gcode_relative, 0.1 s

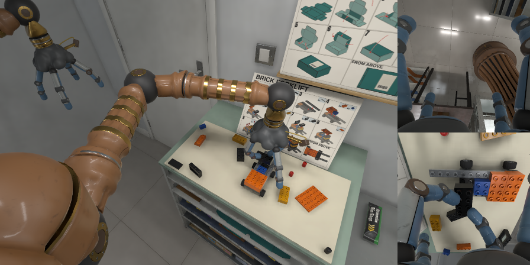R 328 -775 106, 1 0 -100, 12 99 1, 25, tips 0 -22 163, 132 0 168, 0 22 164, -132 0 168. L 744 -120 335, 0 0 -100, 0 -100 0, 195, tips 0 110 179, 110 0 179, 0 -110 179, -110 0 179. Base. Camera -73 -448 748, 69 -14 -71, -29 -95 -9

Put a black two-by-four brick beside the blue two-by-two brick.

T1 G91 G1 X-2.8 Y-0.4 Z-2.6 A0.3 B0.2 C-0.3 S9.7
T2 G91 G1 X0.1 Y0.3 Z0.0
